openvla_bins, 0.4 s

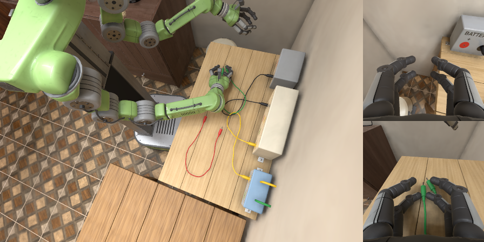R 206 -255 1063, 28 -70 66, 96 15 -25, 27, tips 18 -21 147, 18 21 147, -18 12 145, -18 -12 145. L 335 -461 1010, 90 24 35, -16 95 -25, 32, tips 18 23 146, 18 -24 146, -18 -24 147, -18 24 147. Base. Camera 1847, -20 -28 -94

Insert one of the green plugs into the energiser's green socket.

128 141 94 136 138 158 54 128 128 128 128 128 128 128 128 128 128 128 128 128 128 128 128 128 128 64 128 128 128 128 128 128 128 128 128 128 128 128 128 128 128
